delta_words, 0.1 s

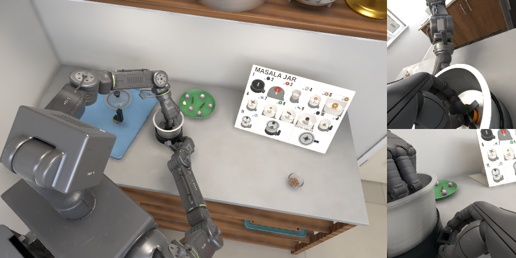R -11 1058 626, -42 71 56, 80 0 60, 16, tips 12 23 104, 20 52 106, 6 52 105, -8 36 47, -18 35 43. L -59 996 687, 0 100 0, -59 0 81, 17, tips 13 -25 104, 21 -55 106, 5 -53 105, -9 -36 47, -18 -35 43. Base. Camera 1082, 4 83 55, 100 -5 0

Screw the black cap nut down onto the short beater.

R near 1 tipaway 0 close 15t502519494i498490497m499493497r500500500l500500500 L left 1 near 1 cw 2 close 15t501480493i497515495m500508497r500500500l501501501 B500500500
